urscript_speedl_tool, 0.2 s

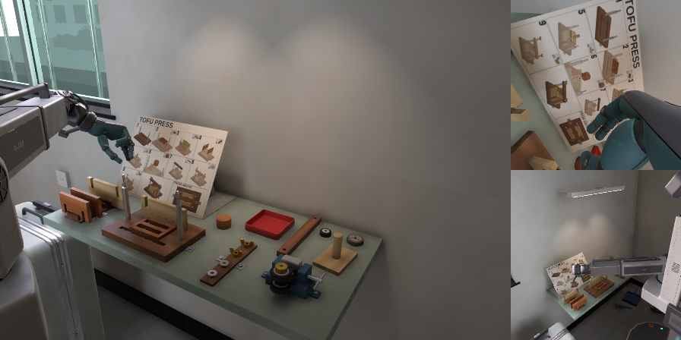R -406 398 1114, 51 80 -31, 51 1 86, 24, tips 15 28 122, 24 67 122, 7 67 123, -9 31 78, -19 32 70. Base. Camera 597, 1 36 93, 100 -2 0

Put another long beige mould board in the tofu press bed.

speedl(in_tool([0.251, 0.022, -0.058, 0.03, -0.17, 0.05]), a=5)
rq_move(190)
set_thumb([0.000, 0.000, 0.000])
set_index([0.000, 0.000, 0.000])
set_middle([0.000, 0.000, 0.000])
set_ring([0.000, 0.000, 0.000])
set_little([0.000, 0.000, 0.000])
set_base([0.000, 0.000, 0.00])
